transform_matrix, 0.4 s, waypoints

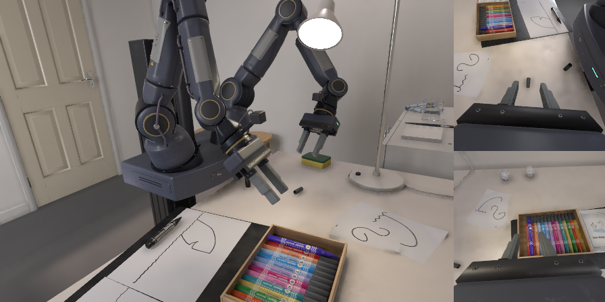R 457 -221 887, 68 8 -73, 11 -99 0, 40. L 393 102 867, -11 -66 -74, -99 17 0, 45. Camera 710 -701 1179, -59 74 -34, 80 60 -7
right matrix: 0.724 0.114 0.681 0.457 0.084 -0.994 0.077 -0.221 0.685 0.001 -0.729 0.887; gripper: 0.040
left matrix: -0.129 -0.985 -0.112 0.393 -0.732 0.170 -0.660 0.102 0.669 -0.003 -0.743 0.867; gripper: 0.045

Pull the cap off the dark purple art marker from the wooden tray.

right matrix: 0.722 0.125 0.680 0.450 0.094 -0.992 0.083 -0.222 0.686 0.004 -0.728 0.899
left matrix: -0.126 -0.985 -0.117 0.396 -0.731 0.172 -0.660 0.110 0.671 0.003 -0.742 0.879
